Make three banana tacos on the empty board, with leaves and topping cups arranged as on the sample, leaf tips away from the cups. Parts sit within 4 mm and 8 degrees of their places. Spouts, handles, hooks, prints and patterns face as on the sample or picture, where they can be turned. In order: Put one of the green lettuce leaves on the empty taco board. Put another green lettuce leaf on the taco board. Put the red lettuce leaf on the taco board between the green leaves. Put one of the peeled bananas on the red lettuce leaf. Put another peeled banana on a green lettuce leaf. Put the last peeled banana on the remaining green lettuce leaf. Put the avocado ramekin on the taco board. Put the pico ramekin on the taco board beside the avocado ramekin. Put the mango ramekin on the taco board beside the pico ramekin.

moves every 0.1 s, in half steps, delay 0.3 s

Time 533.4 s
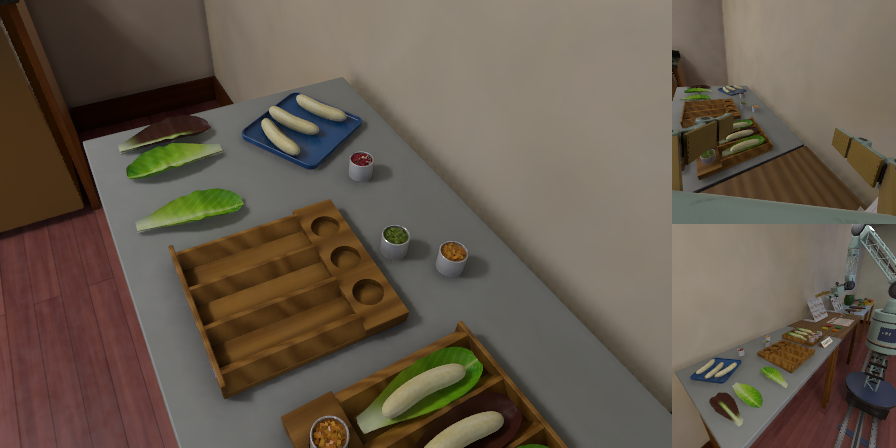C547 R584591240514531594599497486176e566447159

hold
B503500500
B511500500
B522500500
B534500500
B544500500
B552500500
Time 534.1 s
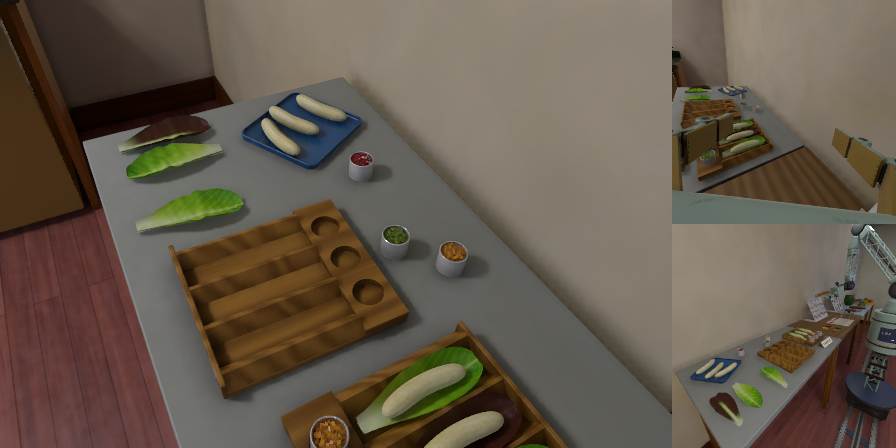C547 R583591242514531594599497486176e566447161

B559500500
B563501500
B566501500
B566500500
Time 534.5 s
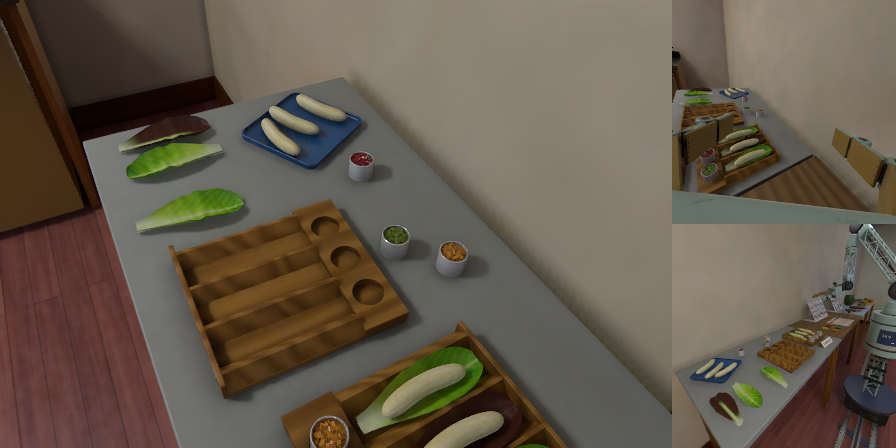C547 R574591258514531594599497486176e558447175

B564500500
B560500500
B554500500
B547500500
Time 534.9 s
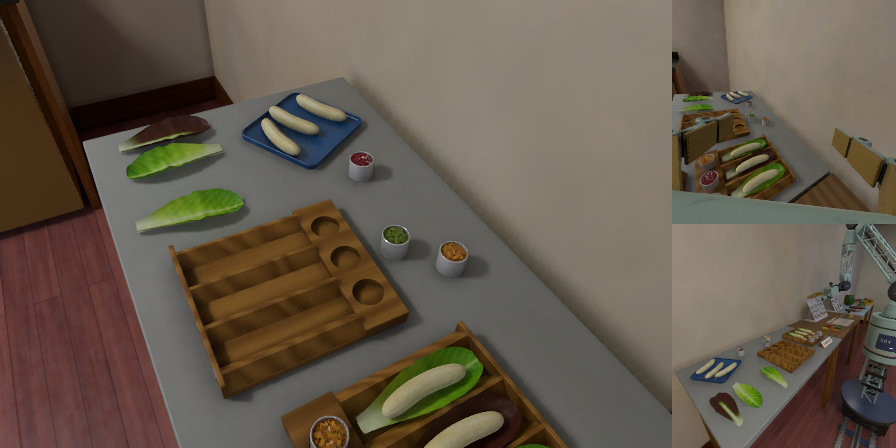C547 R561591282514531594599497486176e545447199

B538500500
B527500500
B516500500
hold
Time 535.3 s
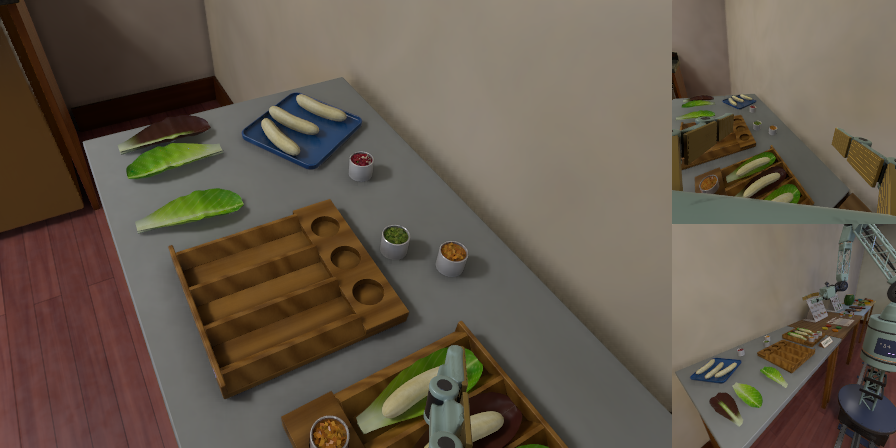C547 R551591301514531594599497486176e534447219

hold
hold
hold
hold
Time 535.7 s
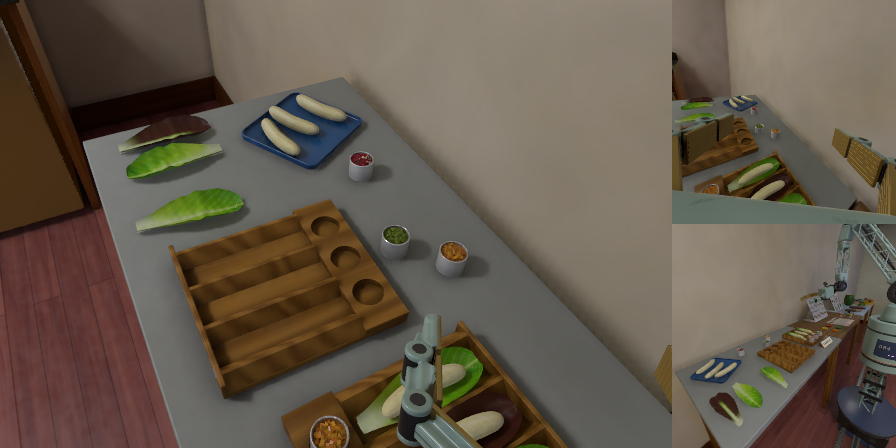C547 R548591307514531594599497486176e531447226

hold
R492504507498498504460
R480508516493498510460
R461516536484496517460
R443522551476494524460
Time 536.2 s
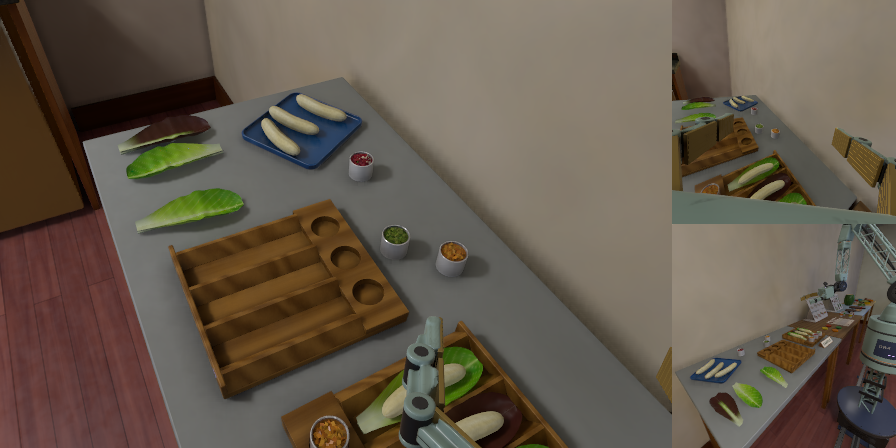C547 R548591306514531594599497486176e531447226

R433528562471492525460
R429528562469494524460
R430528560467496523460
R430528560466498521468
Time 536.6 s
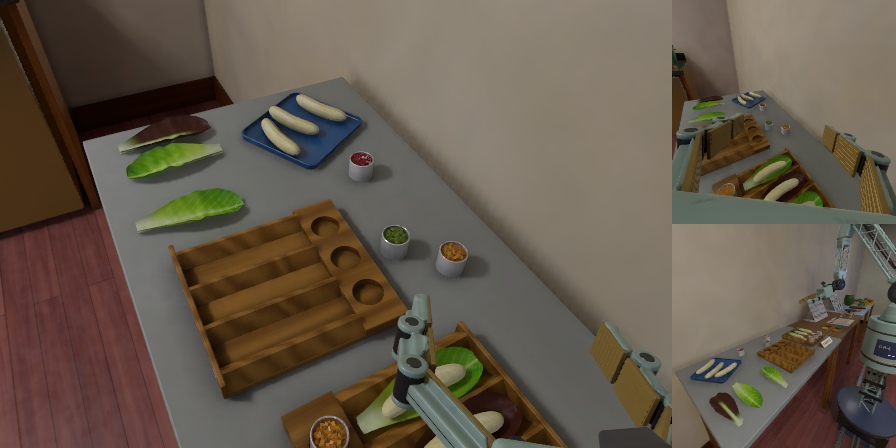C547 R541594313507540591599507489141e524443233

R431528561466500516500
R430526558468502513500
R435526558471502512500
R436526556472504510500
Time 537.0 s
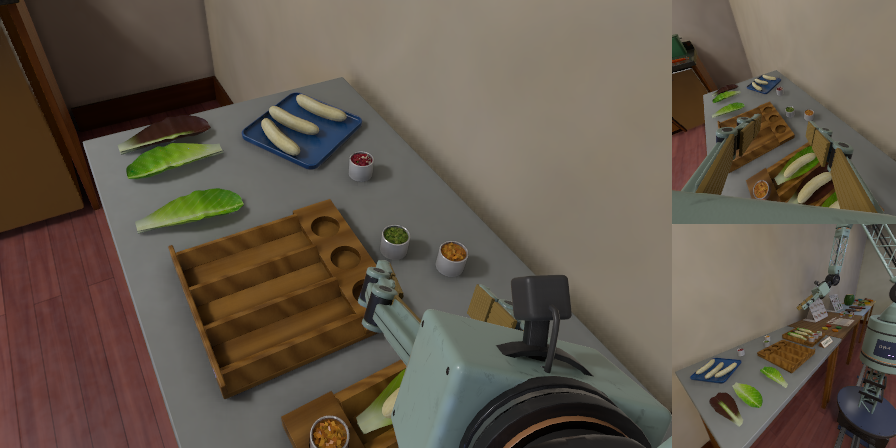C547 R527601326496559581597522489083e508435247

R436526556471506507500
R436524556473506504500
R437524555474508502500
R440524554477510501500
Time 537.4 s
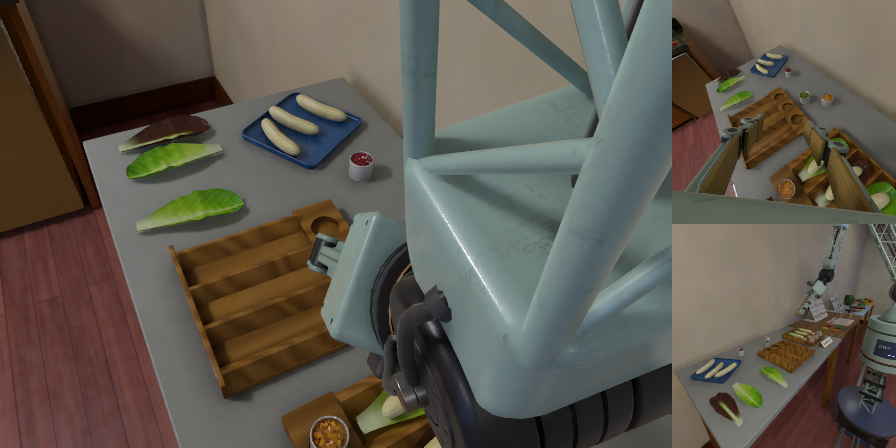C547 R513606338491574567594528482080e493431260

R438524553479512498500
R440524554481512497500
R439526556482512495500
R439524556483514493500
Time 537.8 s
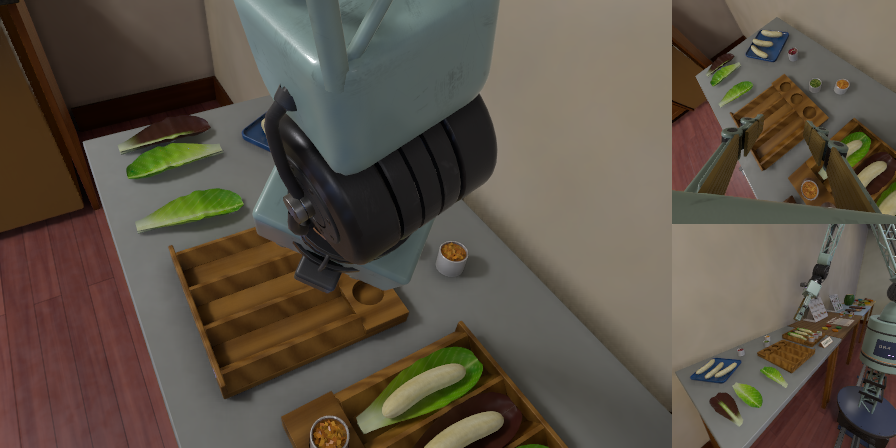C547 R500612350493585552592526471080e478430271

R439524556486516492500
R437522559488518489500
R438524557488518489500
R448518547491514491500
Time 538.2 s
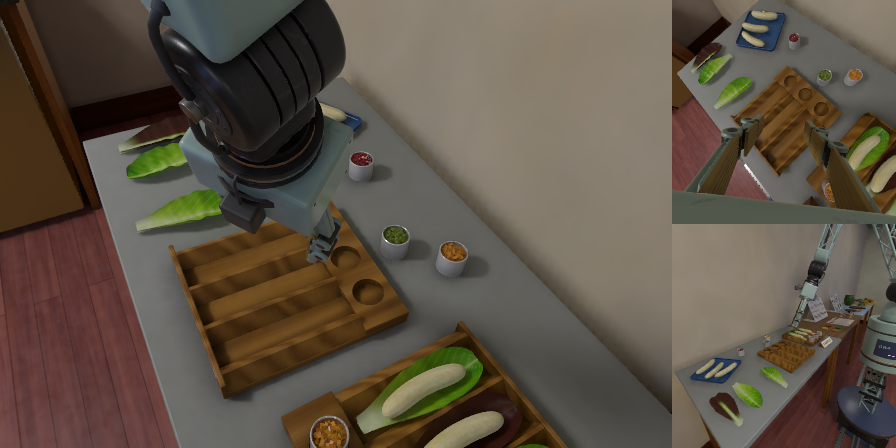C547 R488617361500591540590518459080e465432284

R468508530497510494500
R482500520500506496500
R484500521503506495500
R484504521503506495500
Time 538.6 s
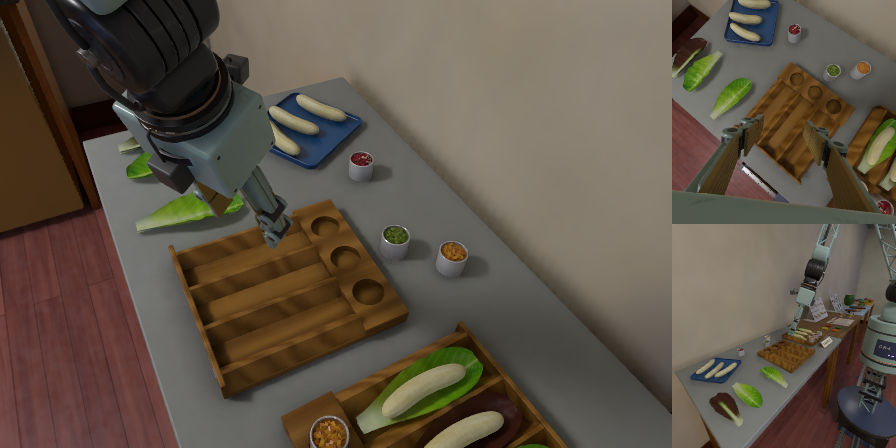C547 R475623372511594531585507447080e452436296

R482506520500506496500
R482506517500506496500
R478508520498506495500
R461514536499514488500
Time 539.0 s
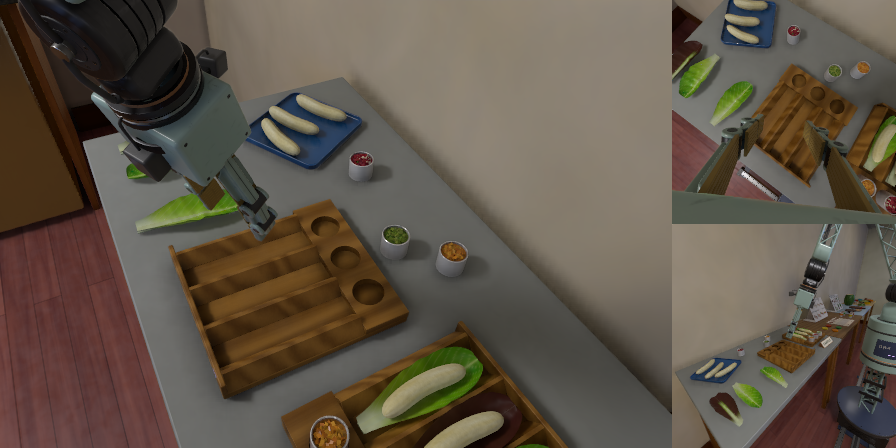C547 R471624376517594530582504443080e446438300

R441522555501520485500
R426528567504526480500
R428528568508526477500
R428528566513526475500
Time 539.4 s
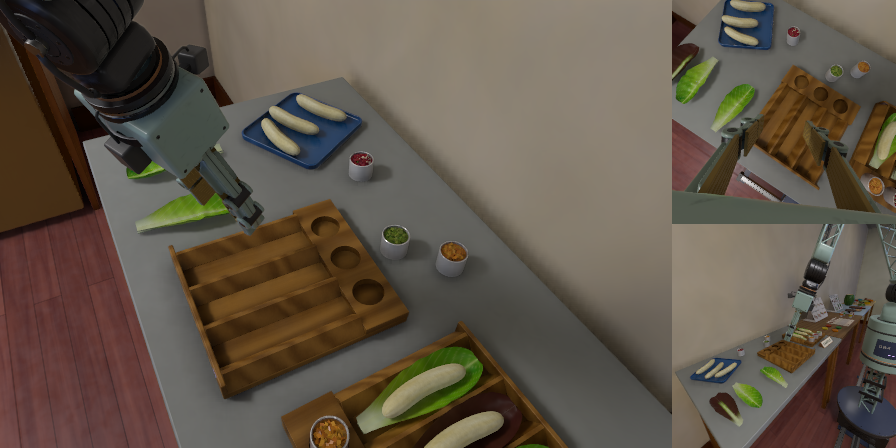C547 R466626380522593528578500438080e440441305

R431528565517526477500
R436532561518524478500
R438536557520522479500
R442542553523522478500
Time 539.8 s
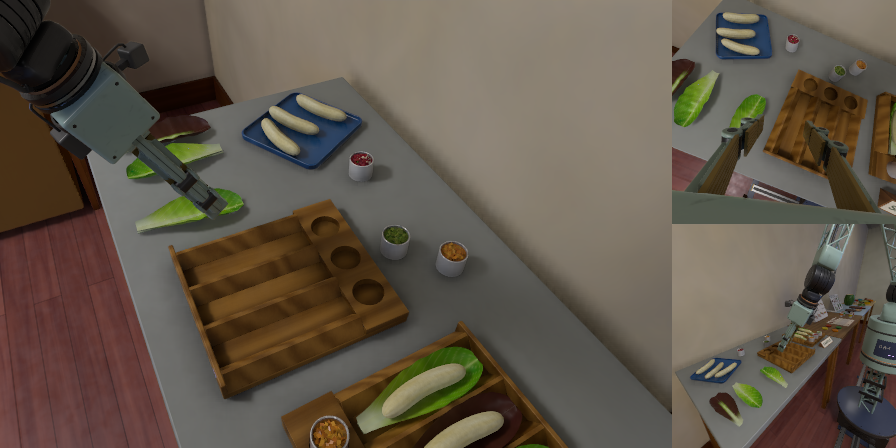C547 R452632394541588525565492424080e420452319

R450546548525522479500
R462544537521516482500
R475536525516512486500
R485522515511506492500
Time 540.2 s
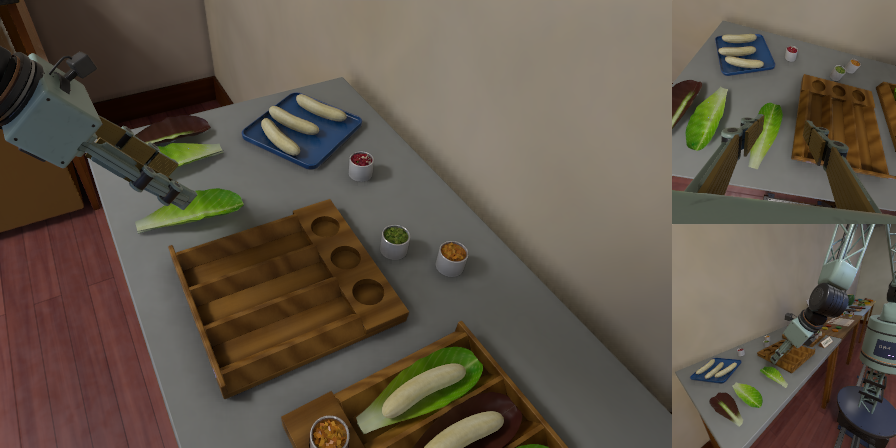C547 R439639406557578526549493413080e401468332

R492514507506502497500
R499504502
hold
hold
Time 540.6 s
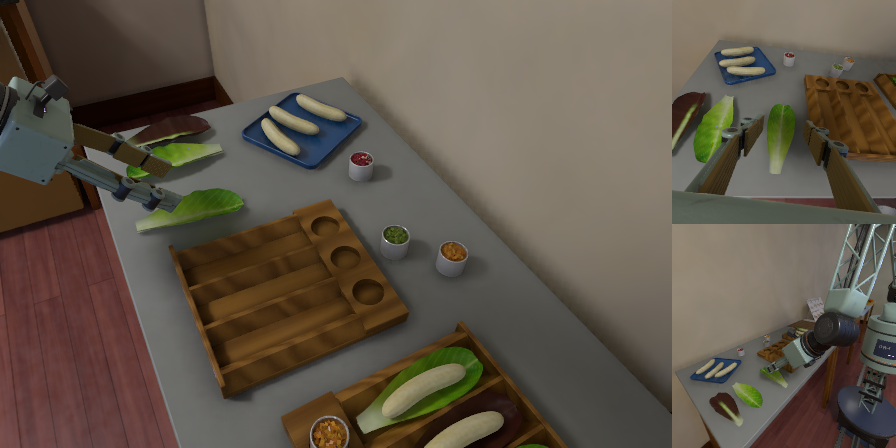C547 R433647411568568527539499408080e390482339

R500500500
R500502500
R507508504
R514514508
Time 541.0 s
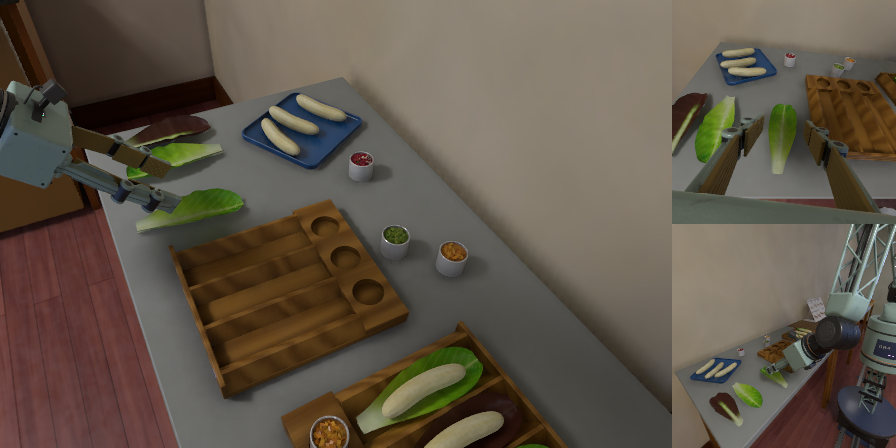C547 R433647412568568529539500408080e389483340

R527532512
R534546516503500499500
R531550514
R517542507
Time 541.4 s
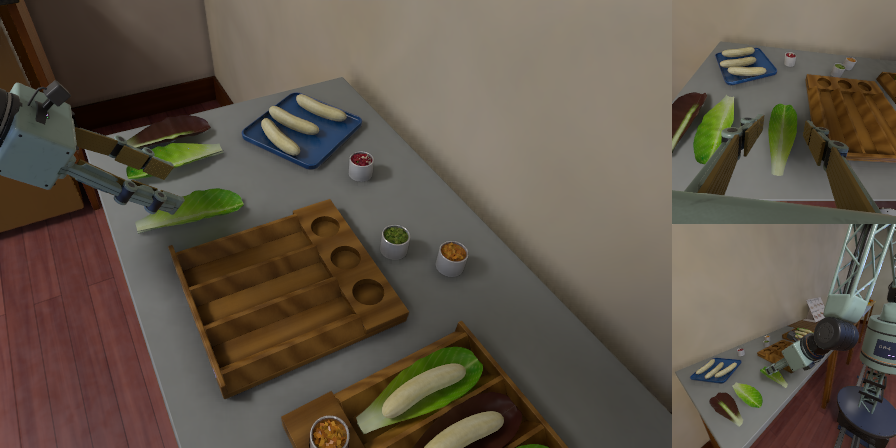C547 R434649412568568528539500408080e390484341

R505524503
R502516501
hold
hold
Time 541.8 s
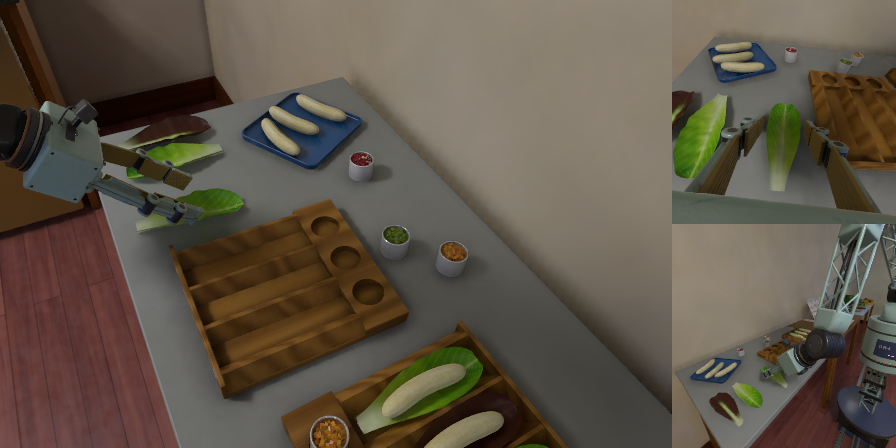C547 R440658415568567529539500408080e393492347

hold
R501502498500500500460
R501504498500500500460
R501502498500500500460
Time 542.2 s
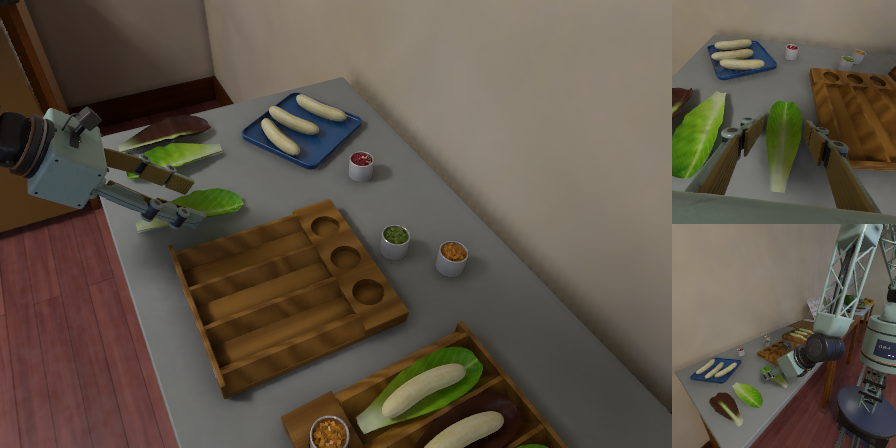C547 R440660415568567529539500408080e393493347

R498500499500500500460
R498500499500500500470
R500502500
hold
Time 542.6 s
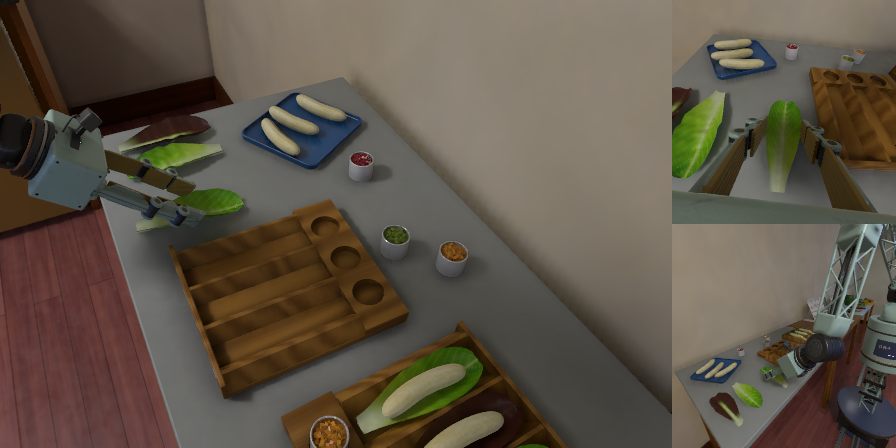C547 R440660415568567529539501408059e393494348

hold
hold
R500498500
R500484500
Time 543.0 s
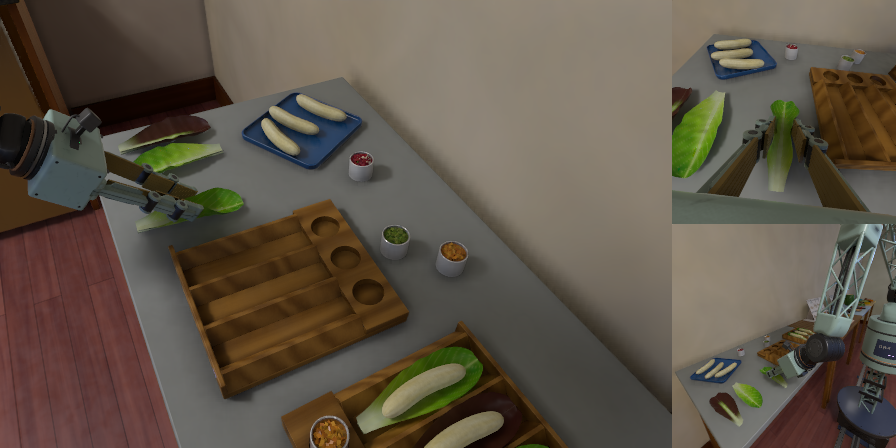C547 R440660415568567529539500408035e393494348

R500466500501498503500
R502438496500492504500
R506424494494482508500
R509432491486474509500
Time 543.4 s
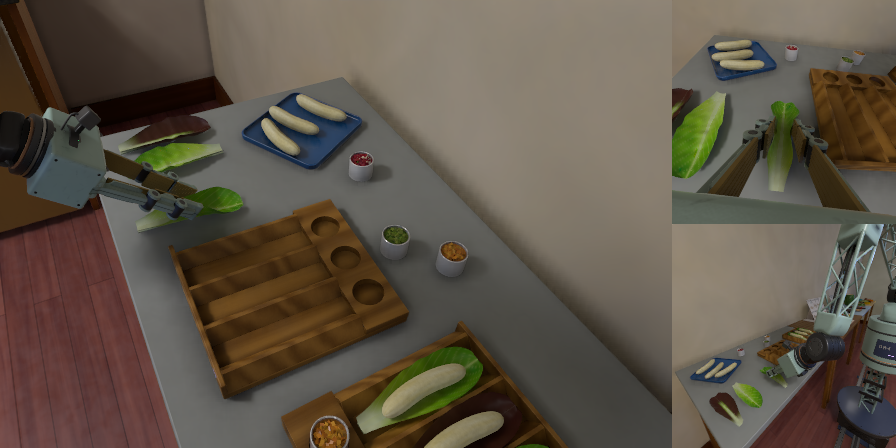C547 R440658415568567529539501408035e393493347

R513452489481468510500
R515472485479466509500
R517476482481464510500
R518480480481464510500
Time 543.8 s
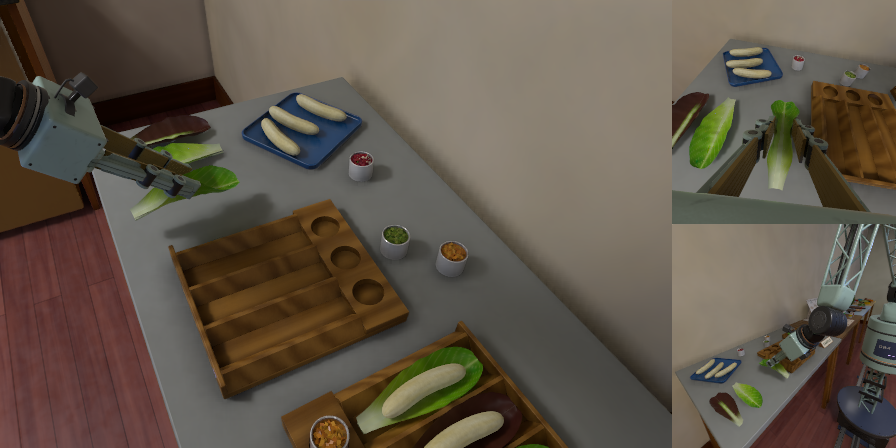C547 R441645413560572535552498415035e399478339

R520482479481464510500
R521488477481464510500
R524490476481464510500
R525494475482464508500
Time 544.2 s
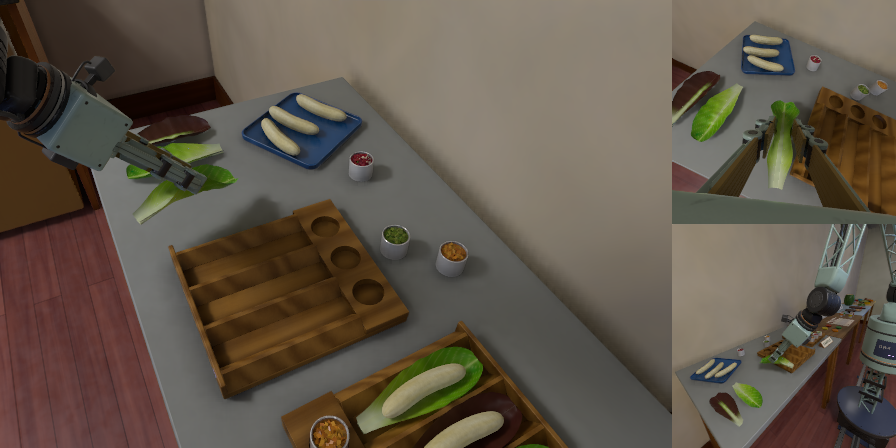C547 R444640410546580538572491431035e410465331

R524496472484464509500
R524498472485464510500
R526498473485462510500
R526500473485462510500
